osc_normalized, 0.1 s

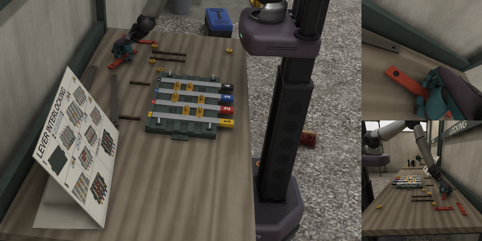R 645 -178 1, 0 0 -100, 89 -46 0, 10, tips 18 29 107, 18 64 108, 6 44 69, -10 40 61, -21 40 55. Base. Camera 413 1509 951, -2 -80 -60, -100 -1 5

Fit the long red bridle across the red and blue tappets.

[-0.036, 0.048, 0.097, 0.003, 0.001, 0.020, 1.00, 0.000, 0.000, 0.000, 0.000, 0.000, 0.000, 0.000, 0.000, -0.006, 0.000, 0.000, 0.000, 0.000, 0.000, 0.000, 0.000, 0.000, 0.000]
